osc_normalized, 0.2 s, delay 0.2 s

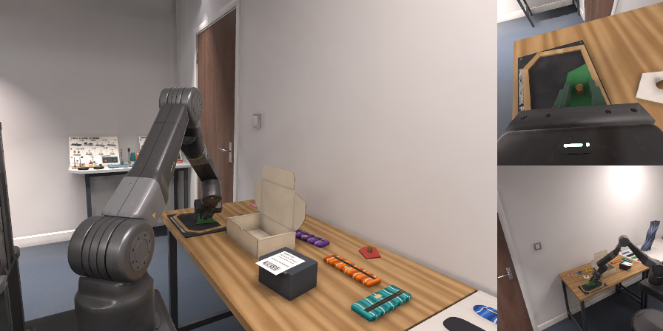R 466 556 830, 18 74 -65, 97 -24 0, 34. Base. Camera 22 -594 1250, 49 86 -16, 87 -49 2

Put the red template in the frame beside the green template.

[0.004, -0.001, 0.204, 0.000, 0.001, -0.007, 0.39, 0.000, 0.000, 0.000]
